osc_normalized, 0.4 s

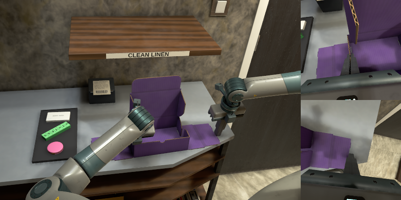R 611 -274 15, 19 -8 -98, -19 -98 4, 0. L 689 88 19, 51 -9 -86, -18 -98 0, 2. Base. Camera -70 409 827, 72 -37 -59, -42 -91 6

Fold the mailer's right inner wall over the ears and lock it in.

[0.002, 0.025, 0.140, 0.097, -0.026, -0.001, 1.00, 0.006, 0.001, -0.001, 0.001, 0.007, -0.010, 1.00, 0.000, 0.000, 0.000]
